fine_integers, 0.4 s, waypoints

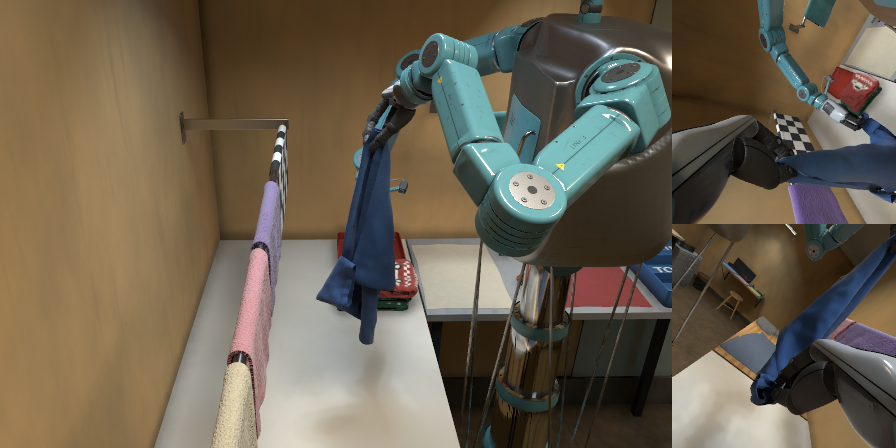R 384 -59 312, 2 30 -95, 6 95 30, 0, tips 16 42 123, 21 56 125, 4 53 123. L 396 107 632, 50 0 -87, -17 98 -9, 0, tips 14 -41 124, 26 -48 125, 4 -51 125. Base. Camera 453 1142 986, 1 -89 -45, -100 -1 0
38427,-5880,31164,1044,30894,4773,0,1613,4200,12267,2073,5575,12494,418,5286,12289,39559,10729,63163,-2496,26112,-601,0,1418,-4074,12389,2576,-4817,12498,381,-5107,12477,0,0,0

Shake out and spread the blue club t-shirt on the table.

38415,-5291,30583,1023,30902,4873,0,1551,4276,12282,2096,5318,12361,411,5622,12466,39563,10711,63183,-2492,26110,-603,0,1727,-6078,11558,1973,-3600,11933,495,-4497,12167,-1,-5,-5
